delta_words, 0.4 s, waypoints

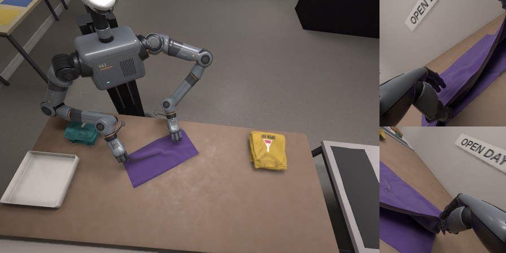R -292 994 344, 12 97 -21, 51 -25 -82, 0, tips 16 43 124, 24 53 126, 6 50 126, -13 48 121. L -29 1055 510, 9 96 -28, -35 29 89, 49, tips 17 -14 124, 27 -79 125, 6 -79 125, -16 -80 121. Base. Camera 1085, 6 87 49, 100 -7 0

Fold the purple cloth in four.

R right 0t504531485i498481491m500489494r499500500 L right 25 away 18 ccw 1 open 1t500500500i500500500m500499500r500499500 B500500500
